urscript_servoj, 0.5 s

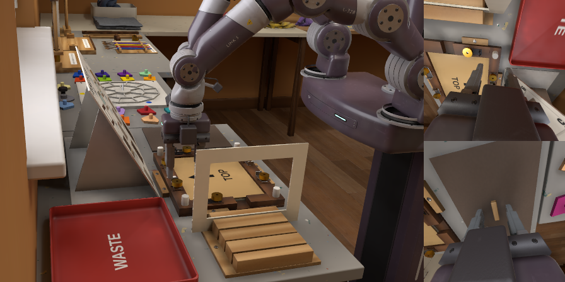R joints 13 33 34 89 1 25 -13, 441 -277 29, 0 1 -100, -1 -100 -1, 50. L joints -7 45 20 68 0 49 92, 550 125 92, -1 0 -100, 100 -9 -1, 50. Torso joints 678. Base. Camera 804 1054 549, -30 -88 -37, -95 29 6
servoj([0.2296, 0.5705, 0.5939, 1.5481, 0.0096, 0.4313, -0.2299]) # right
rq_move(118) # right
servoj([-0.1292, 0.7767, 0.3454, 1.1796, 0.0009, 0.8487, 1.6093]) # left
rq_move(120) # left
set_torso([0.678])
set_base([0.000, 0.000, 0.0000])

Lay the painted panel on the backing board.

servoj([0.0203, 0.4123, 0.6048, 1.6861, 0.0347, 0.4441, -0.0438]) # right
servoj([-0.1740, 0.5579, 0.4903, 1.4529, 0.0331, 0.6400, 0.8652]) # left
set_base([0.000, 0.000, -0.0002])
